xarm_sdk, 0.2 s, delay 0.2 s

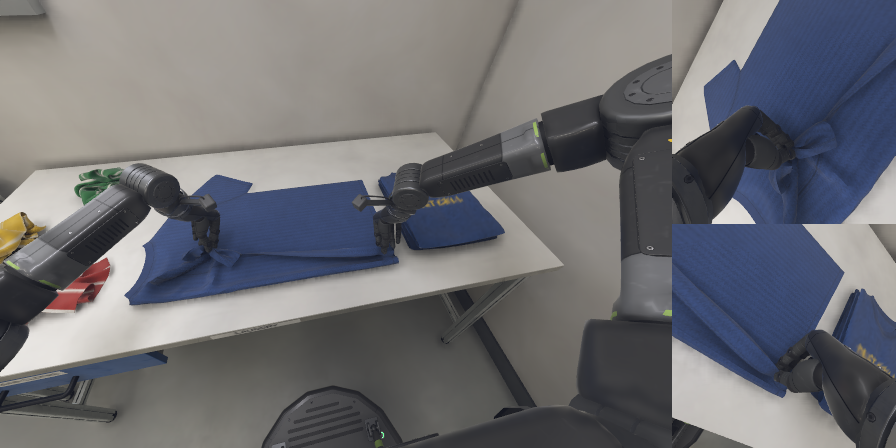R 451 -227 839, -40 0 -92, 92 0 -40, 0, tips 16 40 125, 21 54 127, 6 54 127, -13 47 121, -28 49 110. L 543 222 849, -32 14 -94, -86 38 35, 0, tips 17 -37 126, 22 -52 126, 6 -51 125, -13 -47 122, -27 -49 110. Base. Head -12 45. Camera 99 -17 1364, 65 -15 -74, -21 -98 1
right.set_servo_cartesian([450.5, -227.0, 839.5, -156.5, -0.1, 89.7])
right.set_gripper_position(0)
right.move_thumb(15.9, 40.2, 125.2)
right.move_index(21.4, 54.1, 126.6)
right.move_middle(5.9, 53.8, 126.9)
right.move_ring(-12.5, 47.1, 121.5)
right.move_little(-27.6, 48.8, 109.6)
left.set_servo_cartesian([542.7, 222.1, 849.5, 159.6, 0.2, -114.0])
left.set_gripper_position(0)
left.move_thumb(17.1, -37.5, 125.6)
left.move_index(22.0, -52.2, 126.2)
left.move_middle(5.6, -51.3, 125.5)
left.move_ring(-12.6, -46.9, 121.5)
left.move_little(-27.2, -49.1, 109.5)
base.move(0.0, 0.0, 0.0)
head.move(-11.9, 45.0)

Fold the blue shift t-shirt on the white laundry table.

right.set_servo_cartesian([446.3, -227.0, 839.5, -156.4, -0.2, 89.7])
right.set_gripper_position(1)
right.move_thumb(20.3, 78.7, 104.4)
right.move_index(19.0, 31.4, 115.9)
right.move_middle(4.8, 40.2, 120.5)
right.move_ring(-12.5, 47.2, 121.1)
right.move_little(-27.5, 48.8, 109.6)
left.set_servo_cartesian([538.5, 222.2, 848.4, 159.5, 0.1, -114.1])
left.set_gripper_position(3)
left.move_thumb(20.1, -78.2, 104.4)
left.move_index(19.1, -29.5, 115.0)
left.move_middle(5.1, -40.9, 119.8)
left.move_ring(-12.5, -46.6, 121.2)
left.move_little(-27.1, -49.1, 109.5)
base.move(0.1, -0.2, 0.0)
